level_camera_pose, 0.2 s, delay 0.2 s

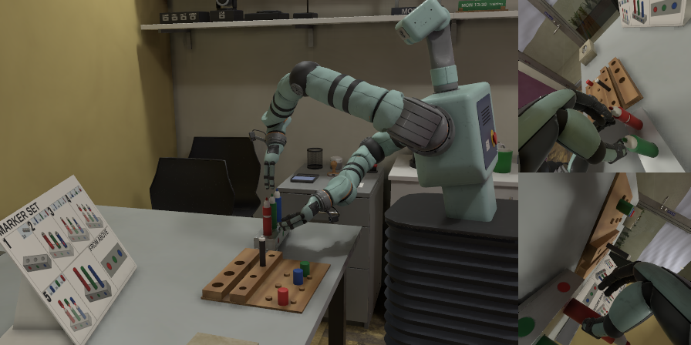R 54 532 1552, -92 34 19, -20 0 -98, 43, tips 13 11 104, 20 67 106, 5 68 106. L 22 430 1619, 0 100 0, 11 0 99, 39, tips 13 -13 104, 20 -65 106, 5 -64 105. Base. Camera 610, -1 24 97, 100 3 0
R514633638408534519480500402043t500500500i500500500m500500500 L505608655500600500511500599039t500500500i500500500m500500500 B500500500

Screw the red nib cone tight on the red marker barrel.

R514633638408534519480500402044t500500501 L504608651500600500453500588039i500499500
